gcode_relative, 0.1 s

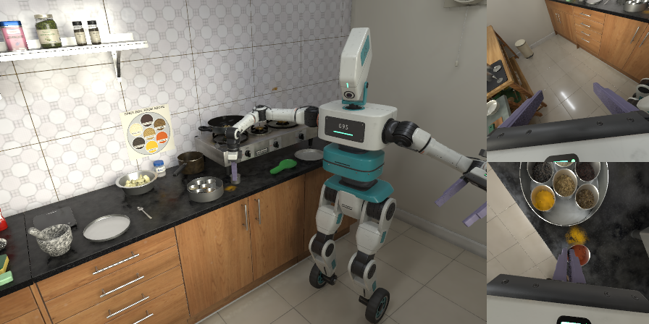R 437 -467 80, 0 -5 -100, -74 -67 3, 5. L 333 528 232, 60 -42 -68, -63 -78 -8, 128. Base. Camera 1439 749 849, -61 -69 -40, -73 68 -6

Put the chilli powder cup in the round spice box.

T1 G91 G1 X7.6 Y-3.6 Z13.1 A-0.2 B0.0 C2.0 S0.0
